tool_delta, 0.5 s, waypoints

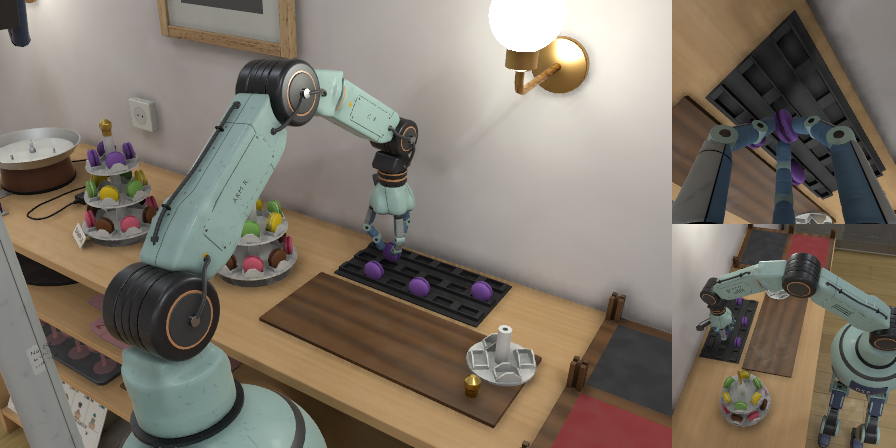R 108 740 1261, 0 100 0, 97 0 -24, 23, tips 0 -19 147, 16 10 147, -17 10 146. Base. Camera 1656, -1 48 88, 100 1 0

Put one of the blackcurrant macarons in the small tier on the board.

R388659474501498542486t500504499i495496498m504499498
